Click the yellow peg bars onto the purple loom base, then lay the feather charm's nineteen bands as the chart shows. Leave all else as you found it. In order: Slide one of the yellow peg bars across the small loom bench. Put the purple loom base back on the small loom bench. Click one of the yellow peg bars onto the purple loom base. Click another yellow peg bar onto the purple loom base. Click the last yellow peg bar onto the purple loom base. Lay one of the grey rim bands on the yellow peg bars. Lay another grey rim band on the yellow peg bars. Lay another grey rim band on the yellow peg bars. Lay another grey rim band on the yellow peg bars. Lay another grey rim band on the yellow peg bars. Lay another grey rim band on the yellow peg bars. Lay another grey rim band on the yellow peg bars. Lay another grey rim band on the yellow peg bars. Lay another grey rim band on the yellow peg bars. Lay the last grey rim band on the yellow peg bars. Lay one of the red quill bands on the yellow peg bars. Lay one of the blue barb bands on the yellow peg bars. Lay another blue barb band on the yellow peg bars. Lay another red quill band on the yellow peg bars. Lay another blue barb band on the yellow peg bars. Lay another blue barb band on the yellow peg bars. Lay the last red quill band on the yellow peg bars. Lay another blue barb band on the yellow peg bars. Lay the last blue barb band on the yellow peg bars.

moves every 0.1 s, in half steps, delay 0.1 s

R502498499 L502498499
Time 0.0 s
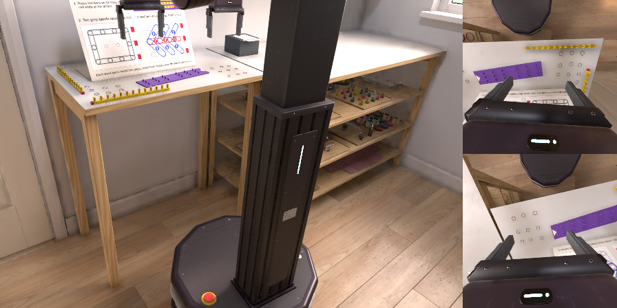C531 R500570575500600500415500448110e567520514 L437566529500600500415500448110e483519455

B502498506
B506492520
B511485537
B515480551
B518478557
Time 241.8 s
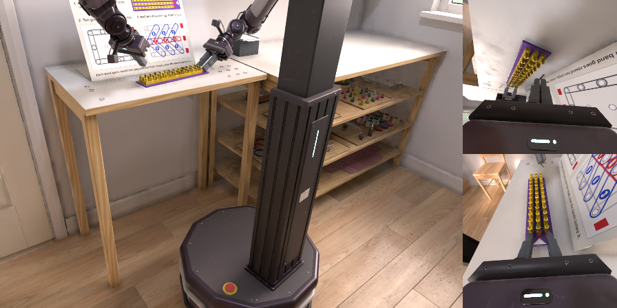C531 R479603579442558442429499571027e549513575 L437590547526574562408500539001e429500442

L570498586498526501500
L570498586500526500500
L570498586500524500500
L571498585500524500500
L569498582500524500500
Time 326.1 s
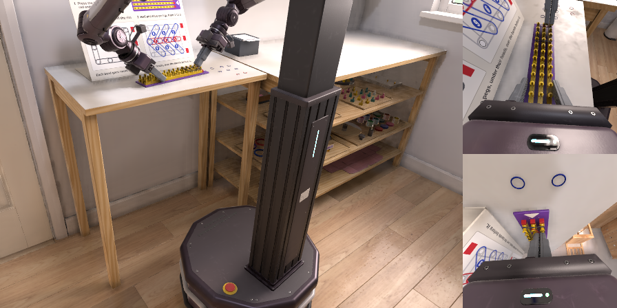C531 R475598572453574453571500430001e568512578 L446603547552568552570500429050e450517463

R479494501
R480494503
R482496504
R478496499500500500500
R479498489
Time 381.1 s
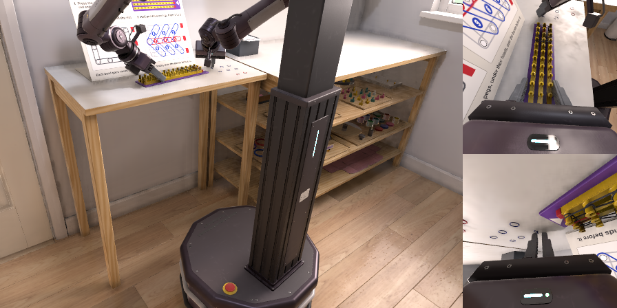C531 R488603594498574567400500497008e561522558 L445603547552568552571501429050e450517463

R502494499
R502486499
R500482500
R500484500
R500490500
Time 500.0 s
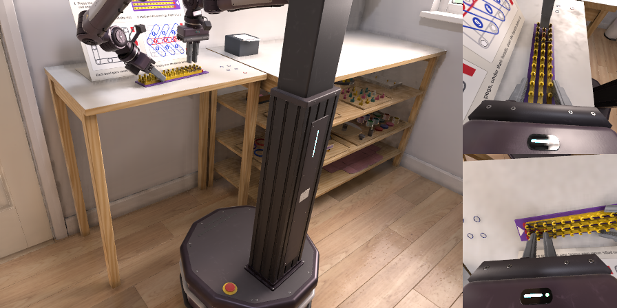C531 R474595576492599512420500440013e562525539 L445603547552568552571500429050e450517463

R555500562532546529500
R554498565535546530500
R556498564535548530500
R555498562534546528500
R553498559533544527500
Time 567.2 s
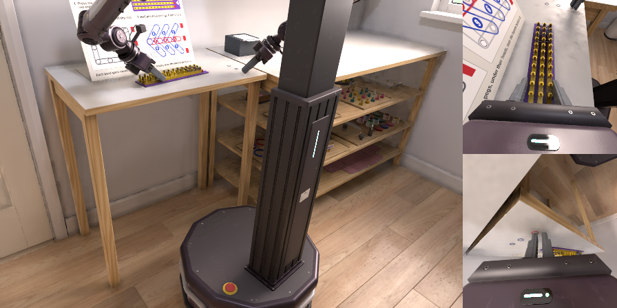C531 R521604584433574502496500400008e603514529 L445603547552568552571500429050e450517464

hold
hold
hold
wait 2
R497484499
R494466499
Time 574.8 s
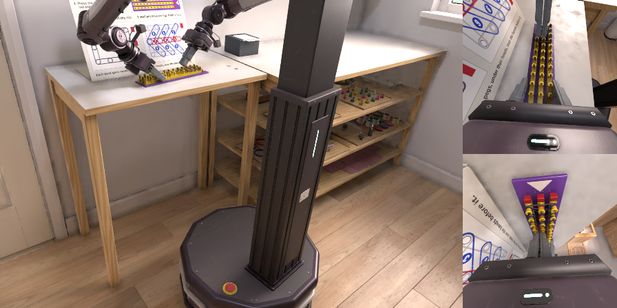C531 R462596566453574452571500430001e555520565 L445603547552568552571500429050e450517463

R484502486
hold
R500502500
R507502503
R507504503
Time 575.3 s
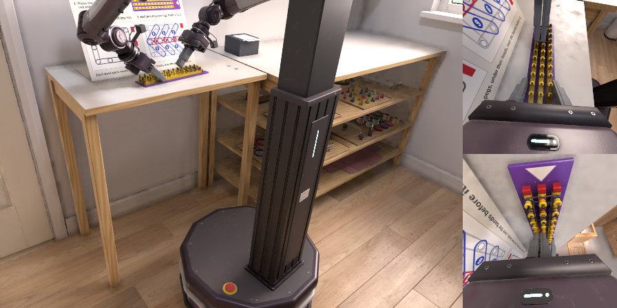C531 R461597564453574452571500430001e554520564 L445603547552568552571500429050e450517463

R506504499
R505504497
R506504494
R506502494
R506496494
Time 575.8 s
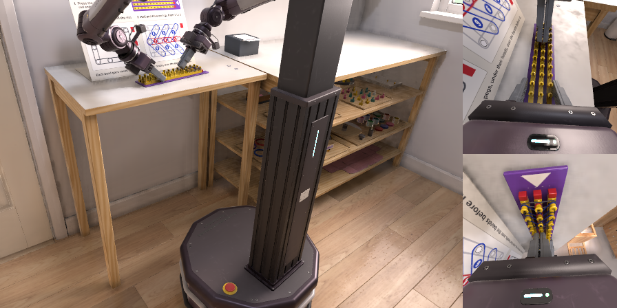C531 R462598563453574452571500430001e556520563 L445603547552568552571500429050e450517463

R506492494
R507494493
R510498489
R512500488
R508502490
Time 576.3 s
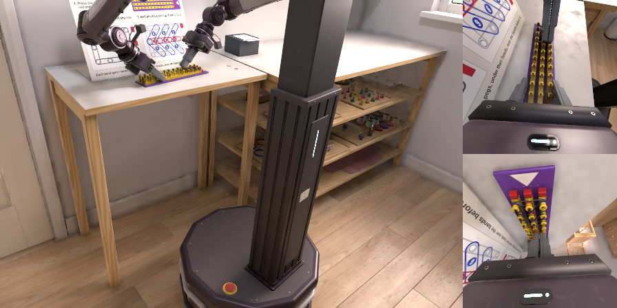C531 R465597561453574452571500430001e559521562 L445603547552568552571500429050e450517463

R504508495
R499510498
R491506505
R486502511
R482502516
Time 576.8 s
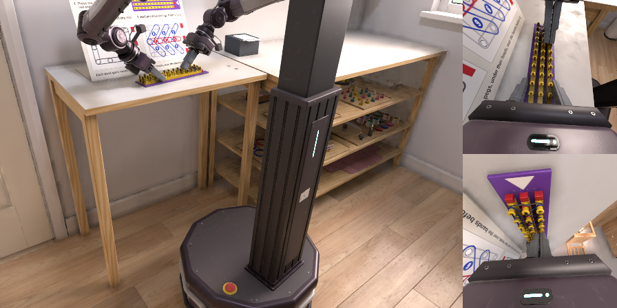C531 R464598562453574452571500430001e557521562 L445603547552568552571500429050e450517463

R483500515
R486502508
R493500504
hold
hold
hold
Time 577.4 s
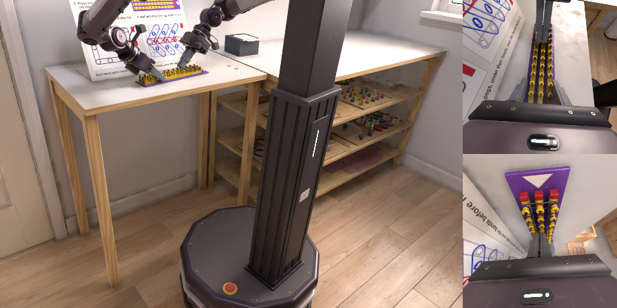C531 R462598564453574452571500430001e555520564 L445603547552568552571500429050e450517463

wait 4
R499496498
R499490498
R500478500
R500466500
R500468500
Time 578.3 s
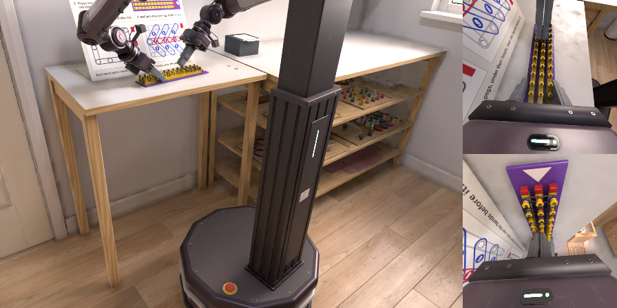C531 R461594564453574453571500429001e557520564 L445603547552568552571500429050e450517463

R500476500
R500488500e500502493
Re497502492
R499500498500500500500
hold
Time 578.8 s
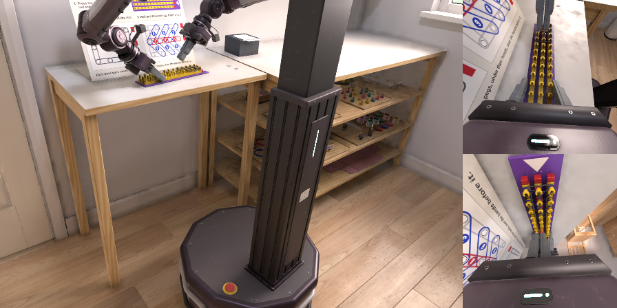C531 R461591564453574453571500429001e557520563 L445603547552568552571500429050e450517463

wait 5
R519500505500508500500
R542502514500518500500
R570506525500528500500
R590508531500536500500
R599508535500540500500
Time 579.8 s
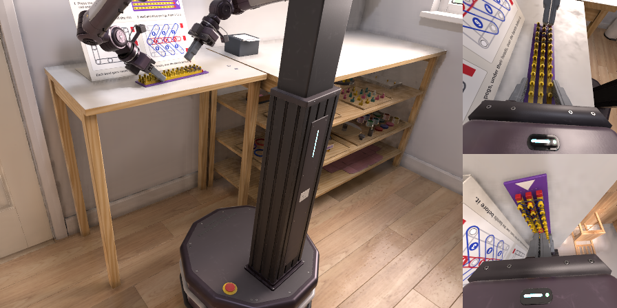C531 R473591568446575461558500419001e575522556 L445603547552568552571500429050e450517463

R600508537500540500500
R599510538501540502500e589480438
R598510536501540502500e578476433
R599508535500540500500e569472436
R599510535500540500500e559472440
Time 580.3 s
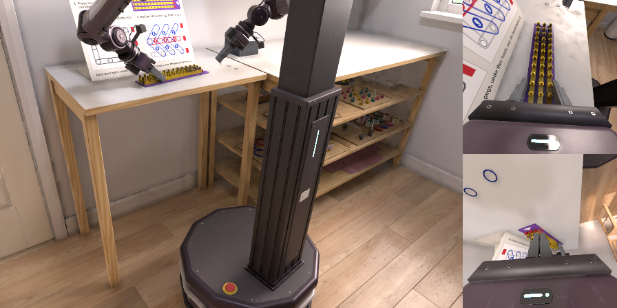C531 R501594578435574484524500403001e599516539 L445603547552568552571500429050e450517464

R591512533500538500500e545474444
R576516528500532500500
R547524518500518500500
R520532506500508500500
R504530500
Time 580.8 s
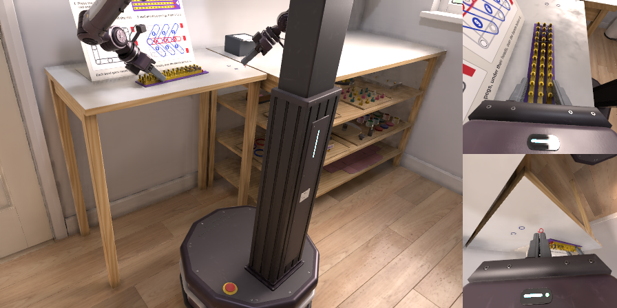C531 R521598585433574502497500400001e606512530 L445603547552568552571501429050e450517464

R499522491
R499514491
R499510491500500500508
hold
hold
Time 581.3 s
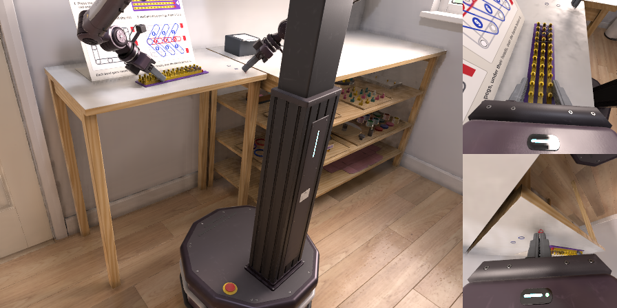C531 R521603584433574503496500400001e605513530 L445603547552568552571500429050e450517464

R499500498
R499498498499500498497
R499492498
R499486498
R499484498
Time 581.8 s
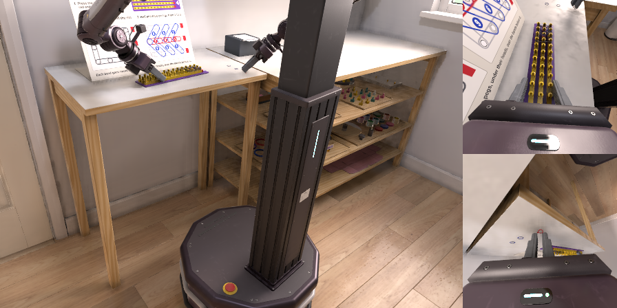C531 R521602583433575502496500400009e605512529 L445603547552568552571500429050e450517464

R500484500500500500509
R498490501
hold
hold
hold
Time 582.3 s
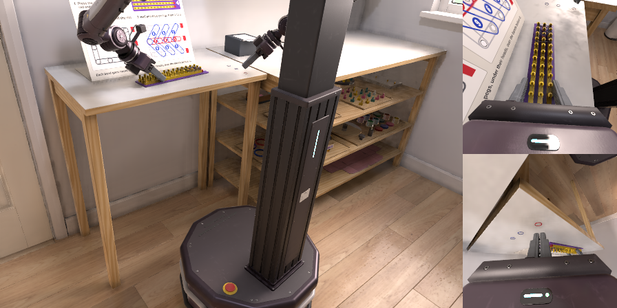C531 R521600583433575502496499400008e606512529 L445603547552568552571500429050e450517464

hold
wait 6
R492480498502504496500
R478464495502510492506
R445474487502524477500
R417490483504540465500
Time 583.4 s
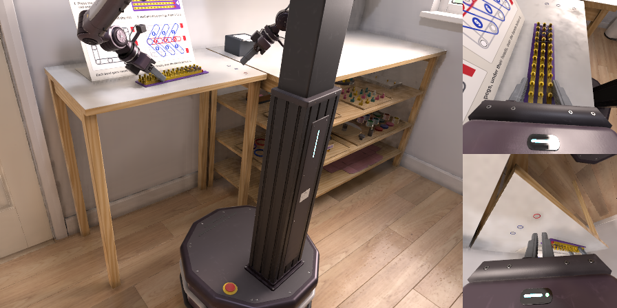C531 R515595582440580509487502401008e604512524 L445603547552568552571501429050e449517464

R410494480503542463500
R419496479500538465500e441530508
R420498477498538466500e448536572
R419502475497538464500e427542618
R418504473495540461500e384538624
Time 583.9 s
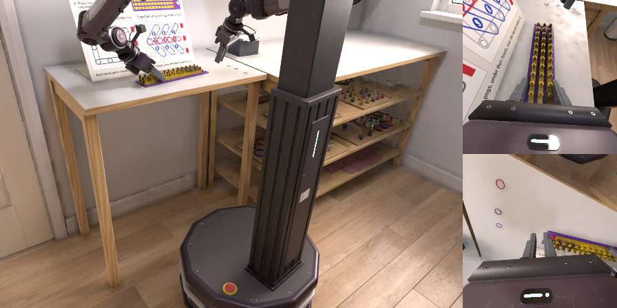C531 R492594576477594524453511412014e586522533 L445603547552568552571500429050e450517464

R413504474491542459500e341524601
R411502470489542460500e326504561
R426502475492534468500
R448504480495522477500
R477508489497510488500
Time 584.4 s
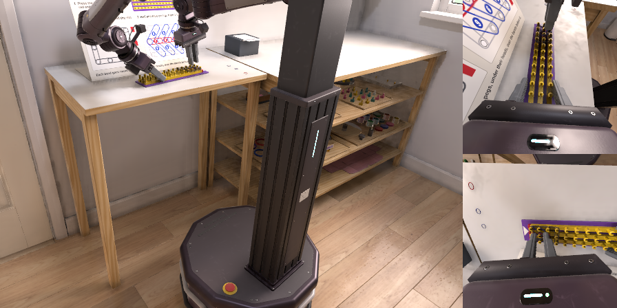C531 R471596570516597519432525431014e547523548 L445603547552568552571500429050e450517463

R493508497
R501506502498500501500
hold
hold
R500500500500500500496
hold
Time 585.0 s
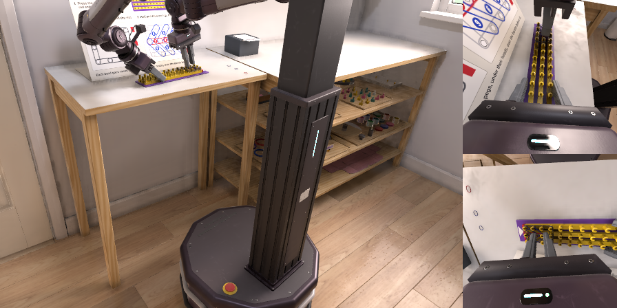C531 R470597570518597518432525431014e545522547 L445603547552568552571500429050e450517464

hold
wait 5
R501500502
R504500502
hold
hold
